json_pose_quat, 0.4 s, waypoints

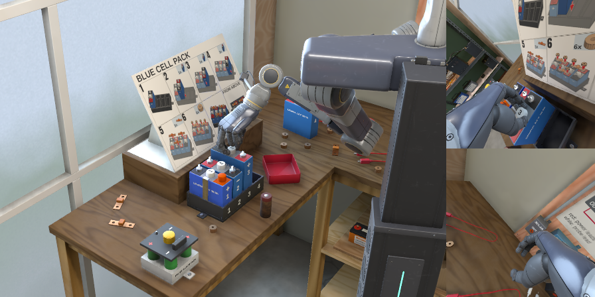R 602 -18 231, 0 0 -100, 98 -19 0, 34, tips 15 22 125, 24 72 125, 7 72 125, -10 40 66, -22 39 60. L 224 458 162, 0 0 -100, 62 -79 0, 14, tips 14 -33 124, 24 -60 125, 5 -64 125, -10 -43 56, -22 -42 51. Base. Camera -1276 242 1085, 84 14 -52, 17 -99 1
{"right": {"position": [0.602, -0.018, 0.231], "rotation": [0.001, 0.771, 0.636, -0.001], "gripper": 0.034, "thumb": [0.015, 0.022, 0.125], "index": [0.024, 0.072, 0.125], "middle": [0.007, 0.072, 0.125], "ring": [-0.010, 0.040, 0.066], "little": [-0.022, 0.039, 0.060]}, "left": {"position": [0.224, 0.458, 0.162], "rotation": [0.002, 0.945, 0.327, 0.001], "gripper": 0.014, "thumb": [0.014, -0.033, 0.124], "index": [0.024, -0.060, 0.125], "middle": [0.005, -0.064, 0.125], "ring": [-0.010, -0.043, 0.056], "little": [-0.022, -0.042, 0.051]}, "base": [0.000, 0.000, 0.000]}

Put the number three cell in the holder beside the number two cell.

{"right": {"position": [0.602, -0.019, 0.232], "index": [0.024, 0.071, 0.125], "middle": [0.007, 0.071, 0.125], "little": [-0.021, 0.039, 0.060]}, "left": {"position": [0.225, 0.457, 0.154], "rotation": [0.002, 0.945, 0.328, 0.001], "gripper": 0.000, "thumb": [0.018, -0.059, 0.113], "index": [0.021, -0.049, 0.121], "middle": [0.005, -0.045, 0.115]}}
